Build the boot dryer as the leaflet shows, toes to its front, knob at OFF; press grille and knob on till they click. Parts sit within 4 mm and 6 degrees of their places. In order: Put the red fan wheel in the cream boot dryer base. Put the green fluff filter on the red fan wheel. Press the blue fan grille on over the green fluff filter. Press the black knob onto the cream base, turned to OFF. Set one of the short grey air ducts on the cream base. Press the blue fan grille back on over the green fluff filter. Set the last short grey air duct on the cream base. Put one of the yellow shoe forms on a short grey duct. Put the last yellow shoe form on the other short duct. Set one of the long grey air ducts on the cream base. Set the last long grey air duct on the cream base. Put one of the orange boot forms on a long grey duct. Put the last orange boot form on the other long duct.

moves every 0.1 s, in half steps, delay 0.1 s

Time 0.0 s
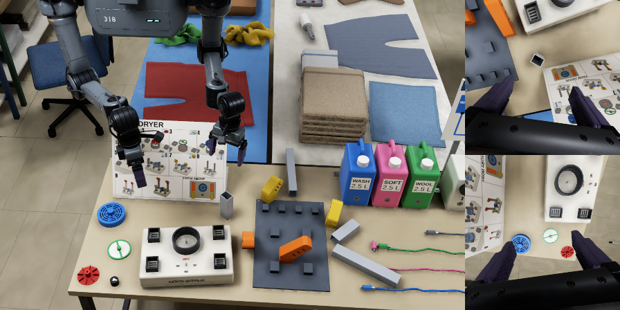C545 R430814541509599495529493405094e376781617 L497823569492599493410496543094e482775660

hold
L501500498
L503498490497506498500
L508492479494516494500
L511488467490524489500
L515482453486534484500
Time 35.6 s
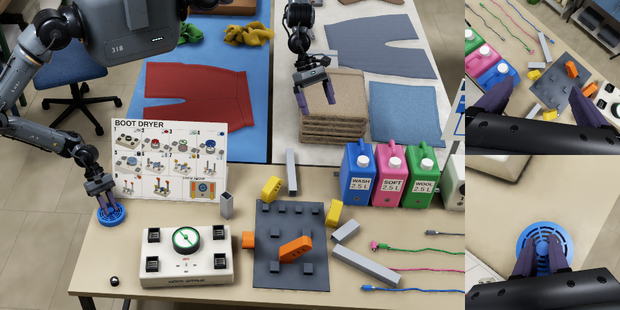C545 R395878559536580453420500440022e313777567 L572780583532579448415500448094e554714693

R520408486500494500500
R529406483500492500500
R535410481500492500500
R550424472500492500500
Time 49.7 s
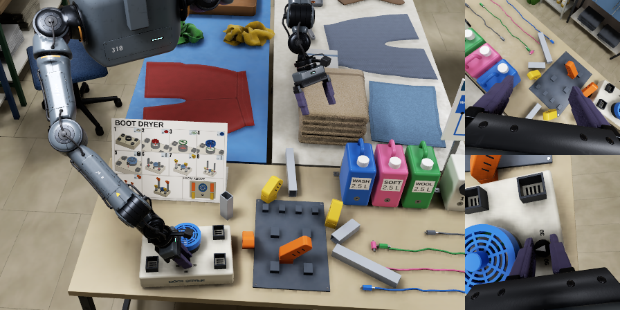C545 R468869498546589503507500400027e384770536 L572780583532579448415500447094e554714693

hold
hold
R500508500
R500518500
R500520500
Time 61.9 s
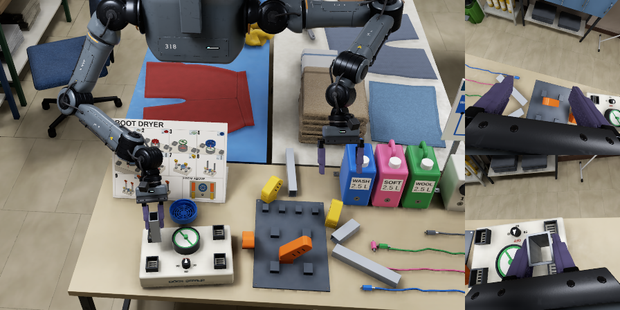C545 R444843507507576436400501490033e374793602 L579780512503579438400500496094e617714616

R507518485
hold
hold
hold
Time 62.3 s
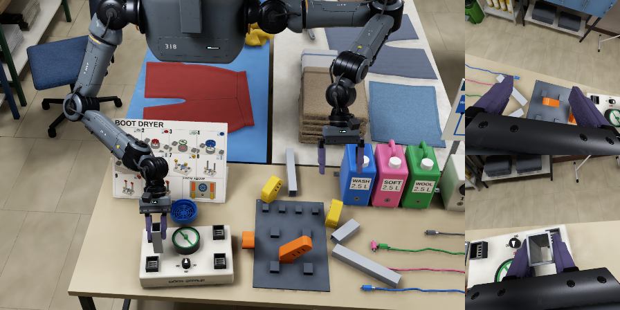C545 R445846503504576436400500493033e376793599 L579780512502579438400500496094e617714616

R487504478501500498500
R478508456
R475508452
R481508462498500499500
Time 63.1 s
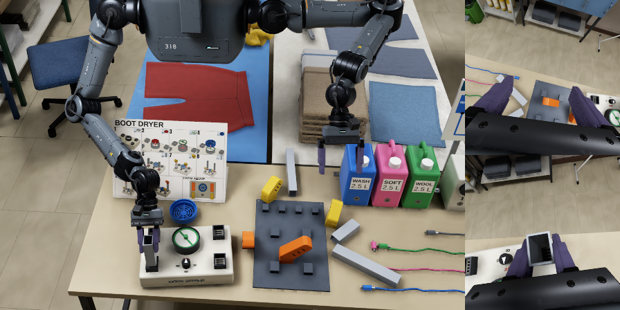C545 R440850493505576435400501493033e378793596 L579780512502579438400500496094e617714616

R500510500
hold
hold
R500508500
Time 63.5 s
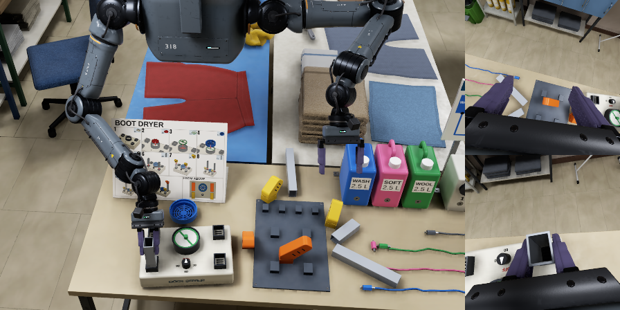C545 R440852493505576435400501493033e378793596 L579780512502579438400500496094e617714616

R500518500
R500520500
R502516501
R500510500
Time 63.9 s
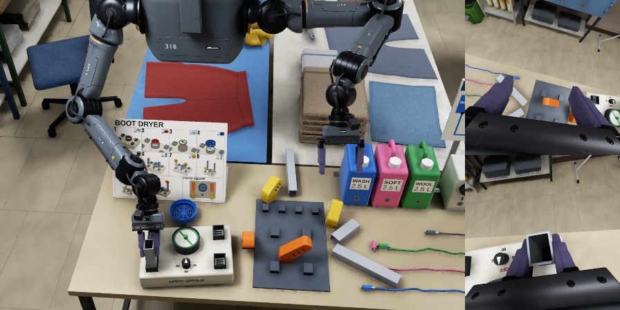C545 R440855493505576435400501493033e379793596 L579780512502579438400500496094e617714616

hold
hold
R500500500500500500516
R500500500500500500522
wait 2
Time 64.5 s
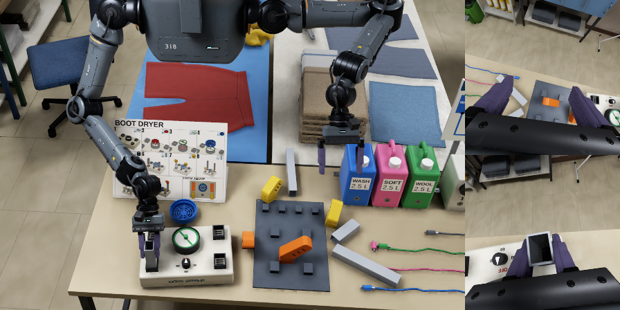C545 R440856493505576435400501493037e379793595 L579780512502579438400500496094e617714616

hold
hold
hold
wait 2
R500474500e499502506
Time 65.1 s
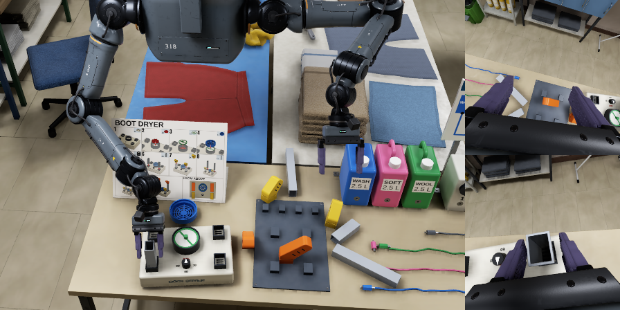C545 R440856493505576435400501493055e379793595 L579780512502579438400500496094e617714616

R500448504500498500500
R503440525500492500500
R508444552500486500500
R514462577502478501500
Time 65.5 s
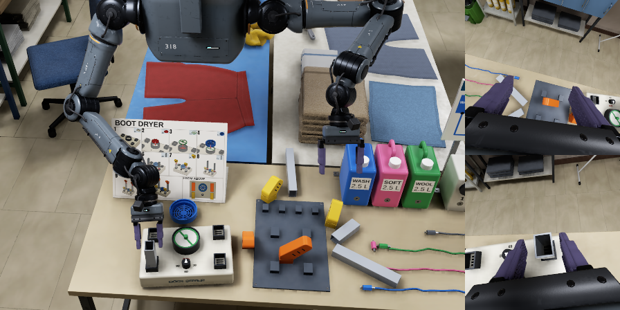C545 R440845497508576435401501489055e376793598 L579780512502579438400500496094e617714616

R519478591502468501481e453494554
R520490599500464500500e449490558
R518500602500464500500e449482553
R519506603501464498500
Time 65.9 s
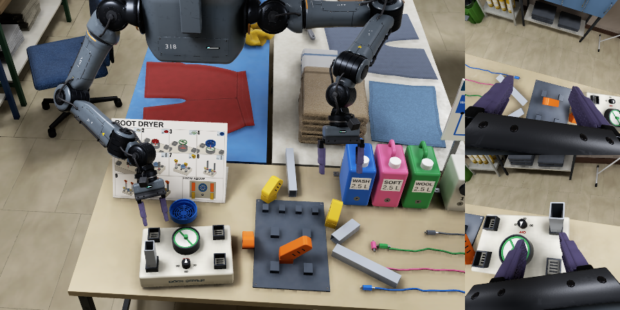C545 R444841518522576439406500466055e366791609 L579780512502579439400500496094e617714616

R520512601501464498500
R520524599500464500500
R518538593500464500500
R516558578500464500500
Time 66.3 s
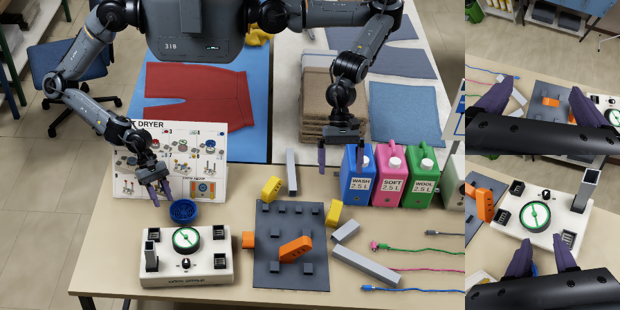C545 R448845540538576448419500442036e355786618 L579780512502579438400500496094e617714616

R510576560500464500500
R509586543500466500500
R507586530500468500500
R506570520500474500500
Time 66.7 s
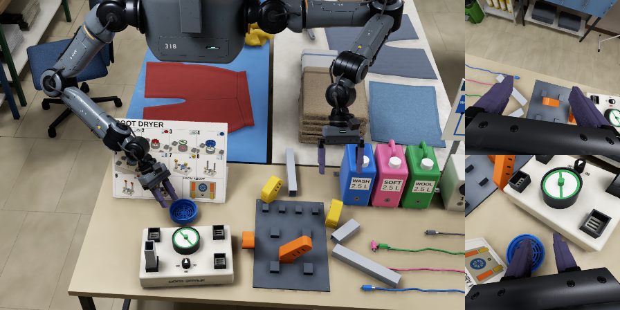C545 R450862552550576459437500422036e353784621 L579780512502579438400500496094e617714616

R503550511502484501500
R501528505502492501500
hold
hold
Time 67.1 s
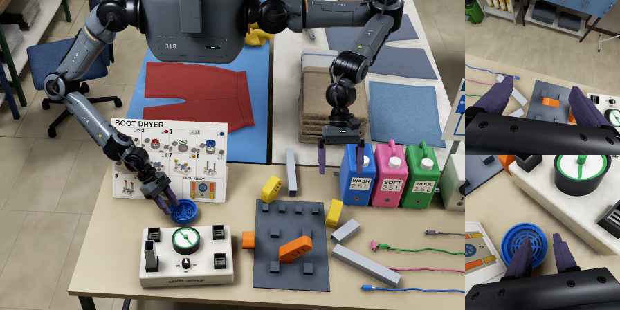C545 R451871555554577465446500416036e356786619 L579780512502579438400500496094e617714616

hold
R509516494
R516532489
R519538488e532524498
R512536491500502500500
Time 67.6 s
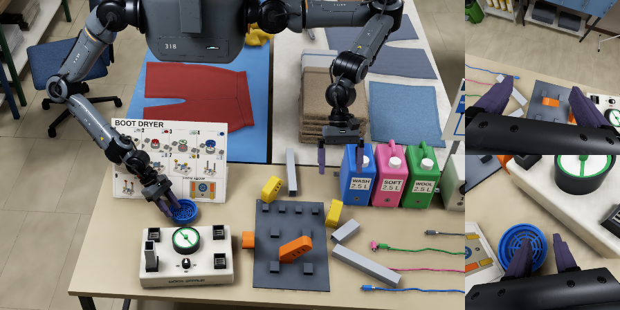C545 R452875553554577465446500416036e359788618 L579780512502579438400500496094e617714616

R507530497
R501522498
R500512500
R500504500
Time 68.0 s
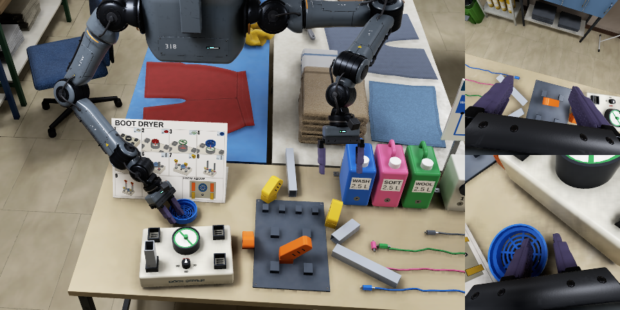C545 R454882552554577465445500416036e364792618 L579780512502579438400500496094e617714616

hold
R500500500500500500494
hold
hold
hold
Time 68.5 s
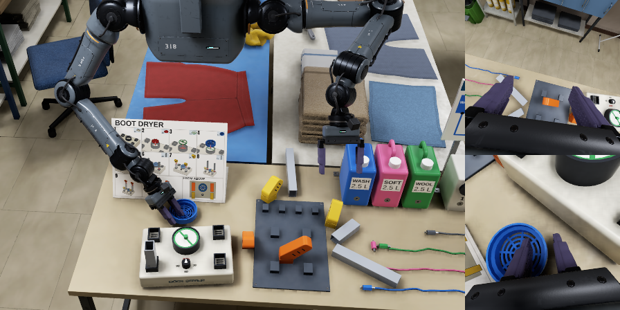C545 R454882552554577465445500416036e364792618 L579780512502579438400500496094e617714616

R500500500500500500470
hold
hold
hold
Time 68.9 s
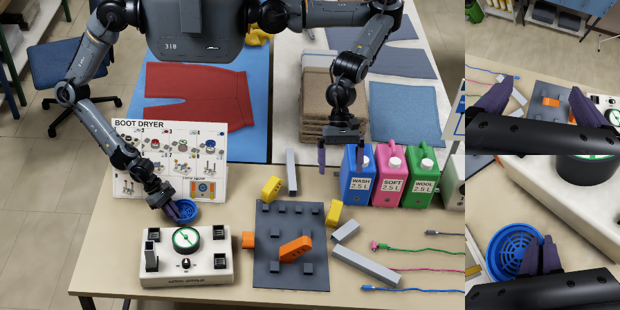C545 R454882552554577465445500416009e364792618 L579780512502579438400500496094e617714616

hold
hold
R499472497
R500444496499500497500
R504434486501500487500
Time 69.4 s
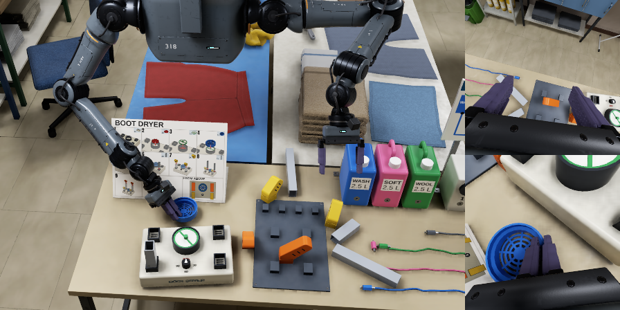C545 R454876552554576465445500416008e361790618 L579780512502579438400500496094e617714616

R509434477504498474500 L496500500499500502460
R512434472508498467500 L477502500490502505460
R510438471509498466500 L454504502482502510460
R512442472509500466500 L436506505476502516460
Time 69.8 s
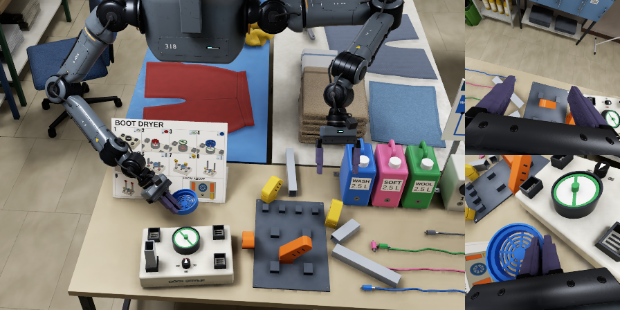C545 R456863547568566468447514416008e358787616 L575781512500576434400497497083e617713617

R512444470511500467500 L426506506473504521472
R511442467514498466500 L423504507472506523500
R511442467515498467500 L424502505472504523500
R510444469515500467500 L423504507473504526500
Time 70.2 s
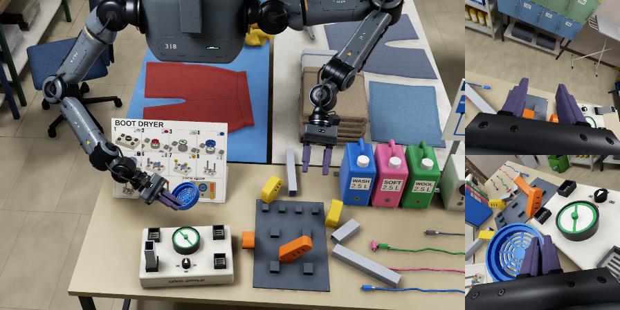C545 R459850540583549474454535419008e357786612 L559782513487560421402482502048e617710620

R510446469516500470500 L423504507474504527500
R510444469518500471500 L425504508476504528500
R509442466520498470500 L425504508476504528500
R508444467522498471500 L424504510478504529500
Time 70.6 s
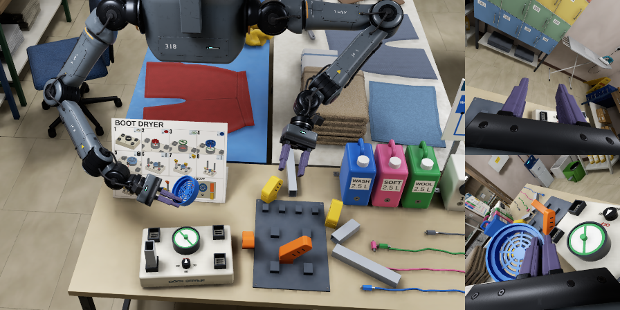C545 R461838533593532480464556425008e359786607 L542783514475541412407463510048e618719616

R508444467521500473500 L425504508479504531500
R508444467523500474500 L427504509480504532500
R508444467525500475500 L427504509483504532500
R507444465526500476500 L427502509483504532500
